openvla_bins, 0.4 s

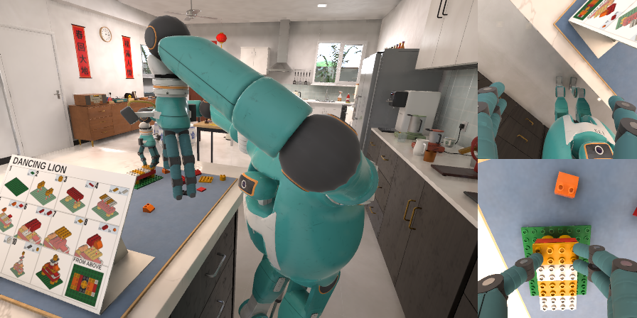R -445 21 1231, -4 95 31, 89 17 -43, 37, tips 0 -27 145, 12 28 147, -12 27 146. L -123 30 478, -4 95 31, -44 -29 85, 126, tips 0 75 145, 12 -74 147, -12 -74 147. Base. Camera 502, 4 -95 -31

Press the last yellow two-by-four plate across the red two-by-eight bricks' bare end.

128 128 127 127 128 127 45 128 135 124 128 122 126 128 122 126 128 128 128 128 128 128 255 128 128 128 128 128 128 128 128 128 128 128 128
